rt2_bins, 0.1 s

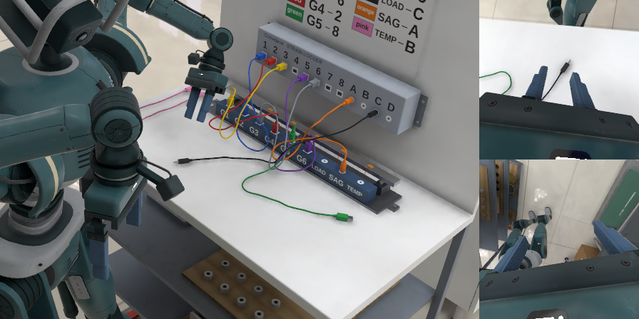R 312 -366 412, 0 0 -100, 0 -100 0, 110. L 185 458 131, -10 -59 -80, -82 51 -27, 39. Base. Camera 611 -1077 1090, -16 81 -56, 97 25 8

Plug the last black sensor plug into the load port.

0 128 128 128 128 128 128 0 128 123 118 131 141 110 139 128 128 128
